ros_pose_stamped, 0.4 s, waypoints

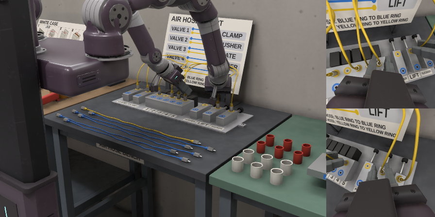R 620 -192 86, 59 35 -73, 50 -86 -1, 24. L 601 -52 94, 64 -24 -73, -37 -93 -2, 24. Base. Camera -730 -1020 621, 73 59 -34, 63 -78 -2
right_pose: {position: {x: 0.6203, y: -0.1919, z: 0.0856}, orientation: {x: -0.898, y: -0.240, z: -0.355, w: 0.102}}
right_gripper: {position: 0.0243}
left_pose: {position: {x: 0.6005, y: -0.0524, z: 0.0943}, orientation: {x: 0.912, y: -0.178, z: 0.364, w: 0.062}}
left_gripper: {position: 0.0239}
base: {forward: 0.0000, left: 0.0000, turn_left: 0.000}

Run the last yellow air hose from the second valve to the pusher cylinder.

right_pose: {position: {x: 0.5683, y: -0.2184, z: 0.1260}, orientation: {x: -0.906, y: -0.301, z: -0.292, w: 0.060}}
left_pose: {position: {x: 0.5481, y: -0.0115, z: 0.1336}, orientation: {x: 0.910, y: -0.280, z: 0.302, w: 0.034}}
